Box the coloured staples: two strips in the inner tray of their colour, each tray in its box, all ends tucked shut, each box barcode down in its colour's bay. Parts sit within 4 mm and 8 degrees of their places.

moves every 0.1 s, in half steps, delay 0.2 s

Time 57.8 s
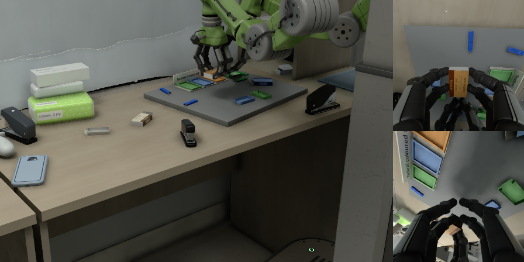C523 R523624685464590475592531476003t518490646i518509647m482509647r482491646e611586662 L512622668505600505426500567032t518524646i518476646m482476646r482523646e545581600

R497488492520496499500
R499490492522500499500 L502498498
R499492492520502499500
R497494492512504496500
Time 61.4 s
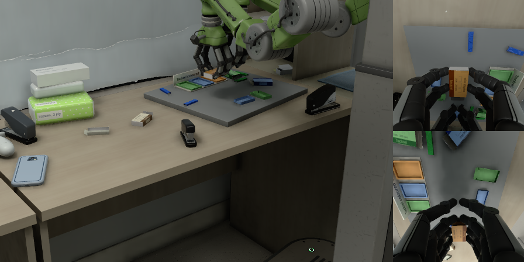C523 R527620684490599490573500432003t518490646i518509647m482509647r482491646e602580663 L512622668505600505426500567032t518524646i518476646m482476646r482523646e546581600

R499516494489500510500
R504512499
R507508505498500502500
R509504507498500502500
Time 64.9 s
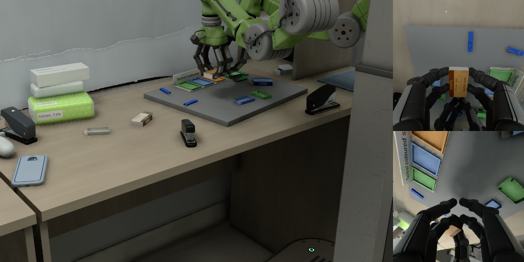C523 R523624684465591478591529471003t518490646i518509647m482509647r482491646e611587661 L512622668505600505426500567032t518524646i518476646m482476646r482523646e546581600

hold
R500496500499492504500
R500494502497484507500
R498492502501482506500
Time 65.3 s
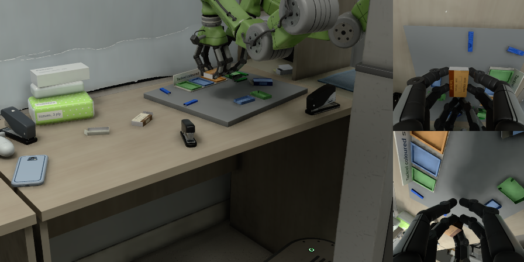C523 R523624684465591478592529472003t518490646i518509647m482509647r482491646e611587661 L512622668505600505426500567032t518524646i518476646m482476646r482523646e546581600

R496492501509486505500
R497490496516492502500
R499490492518496499500
R499492494514500500500
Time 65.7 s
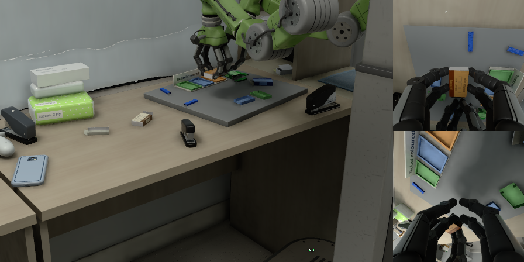C523 R523623685464590477593533483003t518490646i518509647m482509647r482491646e610586662 L512622668505600505426500567032t518524646i518476646m482476646r482523646e546581600

hold
R500498498500500500500
hold
R502498500
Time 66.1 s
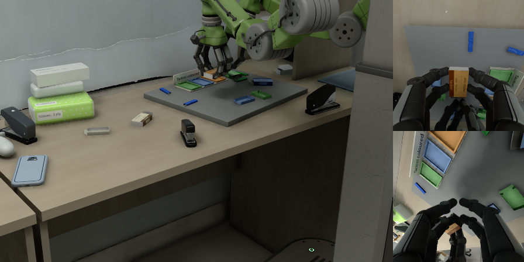C523 R522622684464592484593534486003t518490646i518509647m482509647r482491646e611586661 L512622668505600505426500567032t518524646i518476646m482476646r482523646e546581600

hold
hold
hold
hold
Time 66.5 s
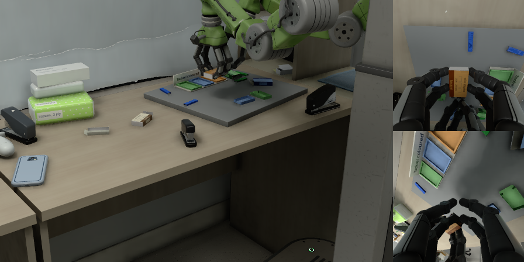C523 R522621684464592483593534486003t518490646i518509647m482509647r482491646e611586661 L512622668505600505426500567032t518524646i518476646m482476646r482523646e546581600

hold
R499498496508500501500
R497496492516500500500
R497496490514504496500
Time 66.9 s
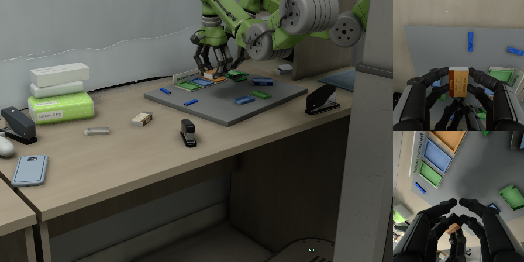C523 R522621684464592484593534487003t518490646i518509647m482509647r482491646e611586661 L512622668505600505426500567032t518524646i518476646m482476646r482523646e546581600

R499496492507508495500
R499496494500514490500
R499496494498518486500
R499496494499512490500
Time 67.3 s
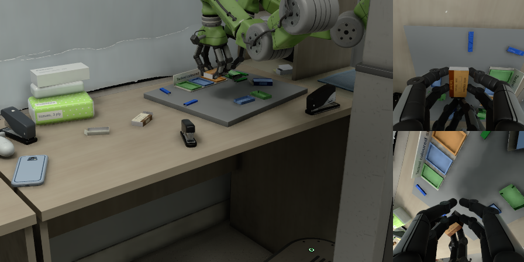C523 R522621683466594492594532485003t518490646i518509647m482509647r482491646e611586660 L512622668505600505426500567032t518524646i518476646m482476646r482523646e546581600

hold
hold
hold
hold
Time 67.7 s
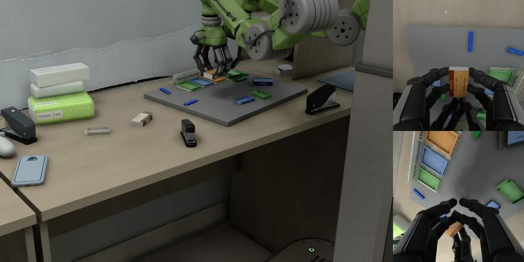C523 R522621682472596494594527479003t518490646i518509647m482509647r482491646e608585660 L512622668505600505426500567032t518524646i518476646m482476646r482523646e546581600

R507500503493512495500
R511500506485524492500
R513498508482528491500
R518500509483528492500
R518502511483528492500
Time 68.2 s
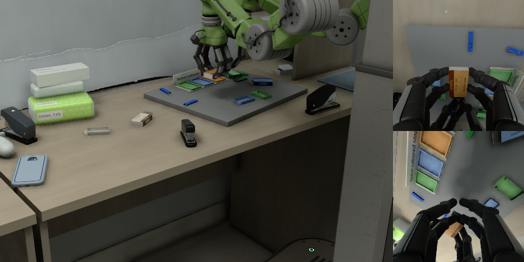C523 R523621683474596491593523469003t518490646i518509647m482509647r482491646e607584661 L512622668505600505426500567032t518524646i518476646m482476646r482523646e546581600

R518506509481528495500
R513510506483526494500
R510512502485526492500
R506510499487524492500
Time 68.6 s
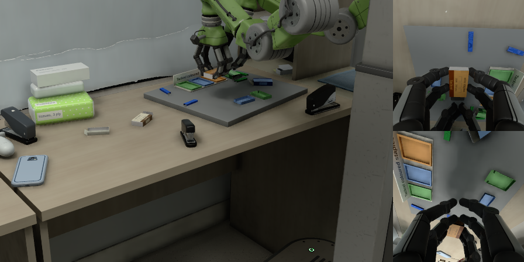C523 R526621685476596483585512449003t518490646i518509647m482509647r482491646e607584662 L512622668505600505426500567032t518524646i518476646m482476646r482523646e546581600

R503508495489520494500
R501506496491512495500
R502502498495506497500
hold
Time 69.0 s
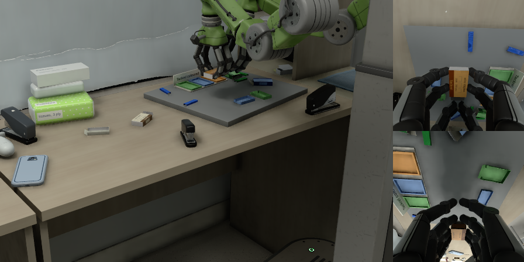C523 R527624685478595477575502434003t518490646i518509647m482509647r482491646e607585663 L512622668505600505426500567032t518524646i518476646m482476646r482523646e546581600

hold
hold
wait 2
R499494496509494505500
R497488492518490509500
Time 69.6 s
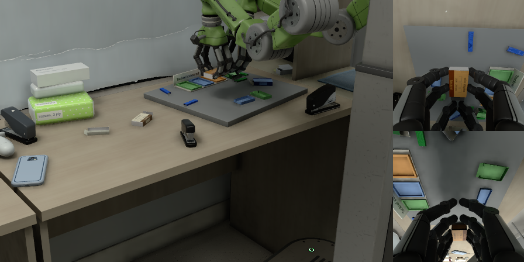C523 R528624685478595476573499432003t518490646i518509647m482509647r482491646e606585664 L512622668505600505426500567032t518524646i518476646m482476646r482523646e546581600

R495490491522486513500
R497496490518484515500
R497504494513486518500
R499506496508490523500
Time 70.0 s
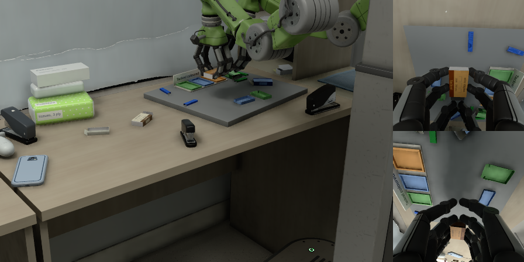C523 R526623684473595486578513439003t518490646i518509647m482509647r482491646e609586661 L512622668505600505426500567032t518524646i518476646m482476646r482523646e546581600

R501506496506498525500
R503504493506504525500
R503500493507504519500
R499496494508502511500
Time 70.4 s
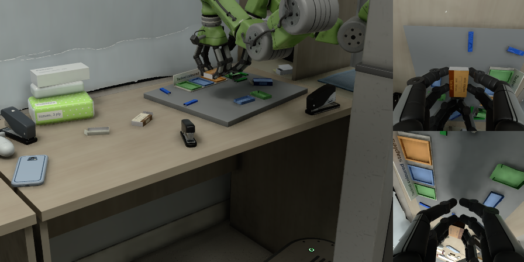C523 R526624683459590490577529444003t518490646i518509647m482509647r482491646e617589658 L512622668505600505426500567032t518524646i518476646m482476646r482523646e546581600

R495492495508494501500
R493490497507488495500
R496492499503490495500
hold
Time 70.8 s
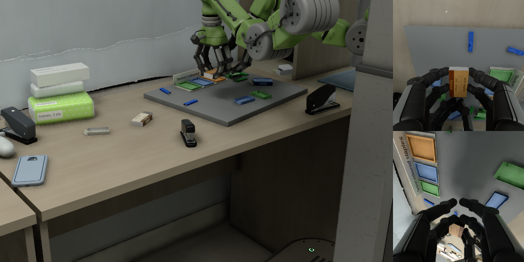C523 R525623682454588494577536447003t518490646i518509647m482509647r482491646e621590655 L512622668505600505426500567032t518524646i518476646m482476646r482523646e546581600

hold
hold
hold
hold
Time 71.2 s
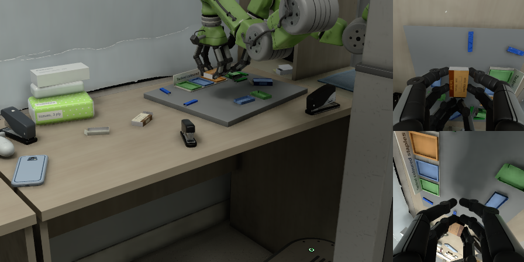C523 R525622682455589493579535449003t518490646i518509647m482509647r482491646e620590656 L512622668505600505426500567032t518524646i518476646m482476646r482523646e546581600

R494494499504488489500
R488490500509476480500
R484486498511470476500
R485488496509472476500
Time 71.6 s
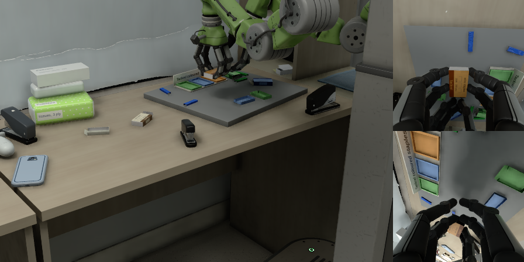C523 R524622682460591493583533455003t518490646i518509647m482509647r482491646e618589657 L512622668505600505426500567032t518524646i518476646m482476646r482523646e546581600

R491492495506484485500
R500496498
hold
R504498499500500500500
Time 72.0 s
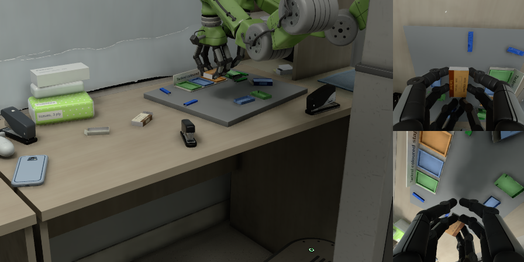C523 R522620682474596492593523470003t518490646i518509647m482509647r482491646e607585661 L512622668505600505426500567032t518524646i518476646m482476646r482523646e546581600

Lm500514495r500488496
hold
hold
hold
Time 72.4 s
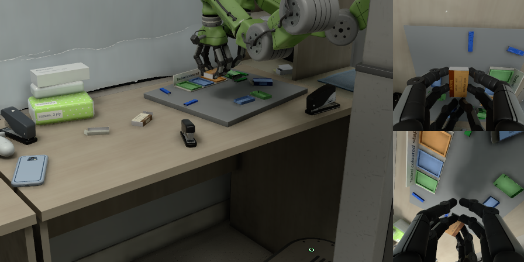C523 R522620682474596492593523470003t518490646i518509647m482509647r482490646e607585661 L512622668505600505426500567031t518524646i518477646m482477646r482524646e546581600

R497496496505498495500
R497494492509500493500
R499494490508508499500
R502496490503518508500
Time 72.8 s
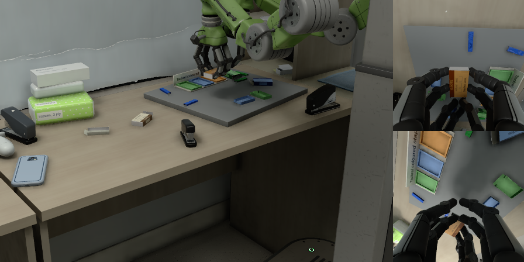C523 R522620682476597495593522471003t518490646i518509647m482509647r482491646e606584661 L512622668505600505426500567031t518524646i518477645m482477645r482524646e546581600

R507496491500526514500
R511498492499530518500
R513502494496532517500 Lm500512496
R512504496494532511500
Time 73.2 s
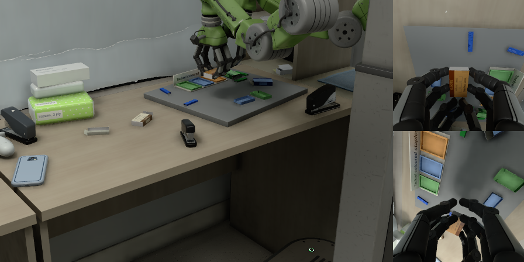C523 R522619681470595501587528458003t518490646i518509647m482509647r482491646e609586659 L512622668505600505426500567031t518524646i518477645m482477645r482524646e546581600

R506506499490528500500
R504508501486522486500
R501508504484512476500
R499506504484506472500
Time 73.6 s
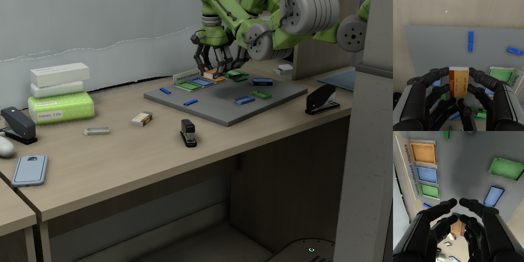C523 R524620680467594502574528439003t518490646i518509647m482509647r482491646e614588657 L512622668505600505426500567031t518524646i518477645m482477645r482524646e546581600

R498504502484504472500
R498502500486506474500
R495500497491504483500
R495500493
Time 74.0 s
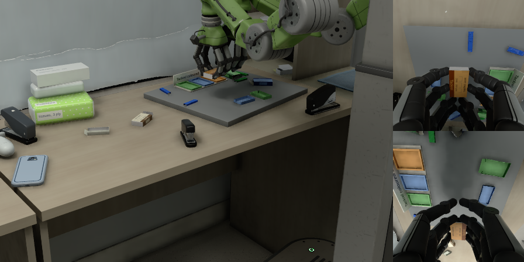C523 R524622681486599492574505433003t518490646i518509647m482509647r482491646e604584661 L512622668505600505426500567031t518524646i518477645m482477645r482524646e546581600

hold
hold
R507496503
R512494510
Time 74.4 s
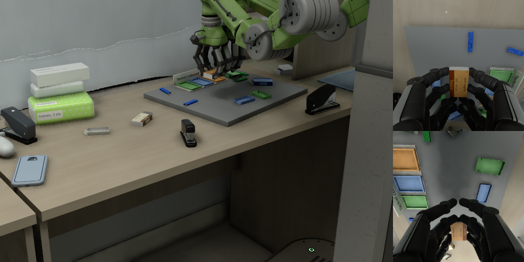C523 R523622680491599490573500432003t518490646i518509647m482509647r482490646e599582663 L512622667505600505426500567031t518524646i518477645m482477645r482524646e546581600

R519488517502500498500
R521484521504500497500
R516488514
hold
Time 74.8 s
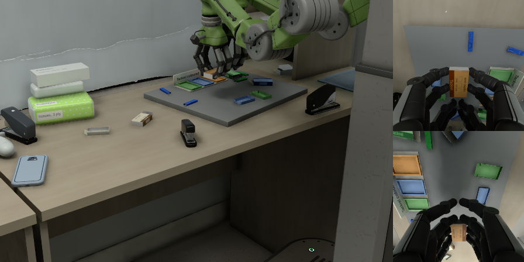C523 R526620683491599490573500432003t518490646i518509647m482509647r482490647e600581663 L512622668505600505426500567031t518524646i518477645m482477645r482524646e546581600

hold
R500498500
R500498502
R504502512
R509506523502500498500 L502498500
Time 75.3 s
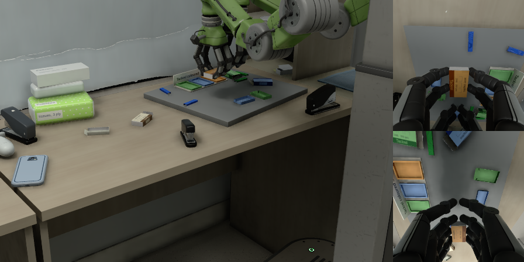C523 R527619684492599491573500432003t518490646i518509647m482509647r482490647e601581663 L512622668505600505426500567031t518524646i518477645m482477645r482524646e546581600

R515512546 L501500510500508502500
R520518568504498497500 L503502522500520502500
R527524587506498497500 L504506542498536502500
R529526599506498497500 L505508560498552502500
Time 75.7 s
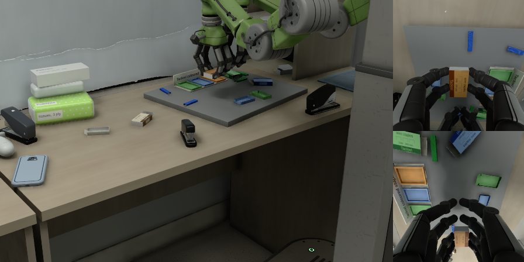C523 R528621690493599492574500432003t518490646i518509647m482509647r482490647e601580665 L512622668505600505427500569031t518524646i518477645m482477645r482524646e545580601

R529528599505498495500 L505510576498568502500
R528526593505498495500e489490532 L507512584500576502500e488488542
R527524587506498497500 L509510586501578504500
R524520581506498497500 L509508584501576504500
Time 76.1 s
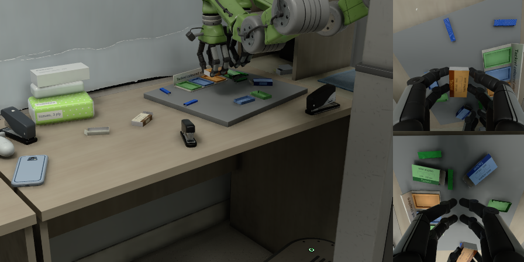C523 R534627710496600494575500433003t518490646i518509647m482509647r482490647e599580671 L513624680505600502457501590031t518524646i518477645m482477645r482524646e542577611

R524520579506498497500 L508508580503572504500
R523520575506498497500 L505510574505570503500
R520518568506500497500 L505508572505568503500
R517514556506500497500 L506508570505564503500
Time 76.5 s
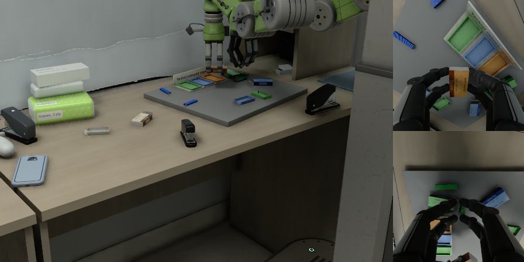C523 R539632728498600497576499435003t518490646i518509647m482509647r482490647e597579678 L514627698503600499510501599031t518524646i518477645m482477645r482524646e539571627

R512508541 L506508564505558503500
R508504523 L504506552504550501500
R505500509 L503502536504536501500
R502498502502498500500 L503500520504522501500
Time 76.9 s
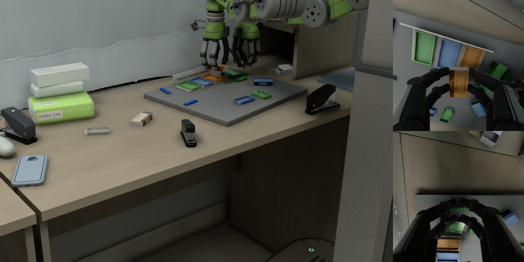C523 R543635741500600499576499435003t518490646i518509647m482509647r482490647e595578684 L515629713501600499554501584031t518524646i518477645m482477645r482524646e538564640

L501500508
R499498496 L500500502502504500500
hold
hold
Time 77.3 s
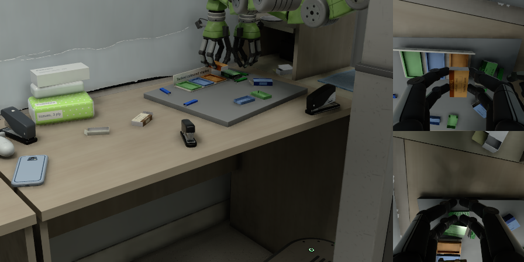C523 R543636743500600500576500435003t518490646i518509647m482509647r482490647e595578685 L515630719500600500569500573031t518524646i518477645m482477645r482524646e537560645

L499498496
hold
hold
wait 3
R499498496 L499496496
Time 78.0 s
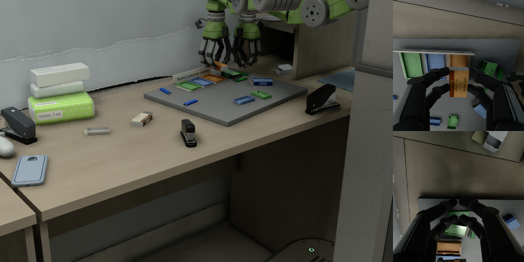C523 R543636742500600500576500436003t518490646i518509647m482509647r482490647e595578685 L515630719500600500569499572031t518524646i518477645m482477645r482524646e537560645

hold
R499496496
hold
hold
R497500492
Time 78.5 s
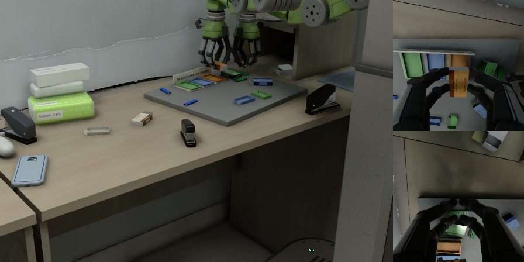C523 R543636742500600500576500436003t518490646i518509647m482509647r482490647e595578685 L515630719500600500569499572031t518524646i518477645m482477645r482524646e537560645

R492502487
R489506481
R487510480
R489516483
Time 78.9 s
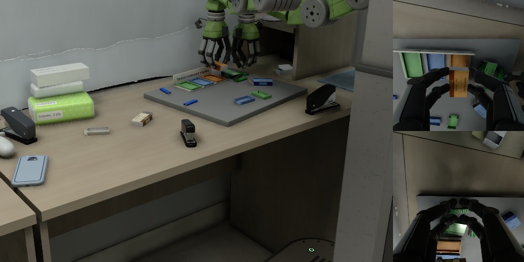C523 R542636741500600500576500436003t518490646i518509647m482509647r482490647e595578684 L515630719500600500569499572031t518524646i518477645m482477645r482524646e537560645

R492518489502500502500
R497516494
R502514500
R507508505 L502498498500502502500m500512497r500487496
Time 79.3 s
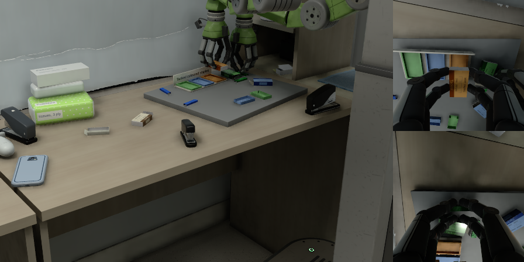C523 R540640738500600501576500436003t518490646i518509647m482509647r482490647e595579683 L515630719500600500569499572031t518524646i518477645m482477645r482524646e537560645

R509502509500500500500
R512500510
R512500510
R509498507
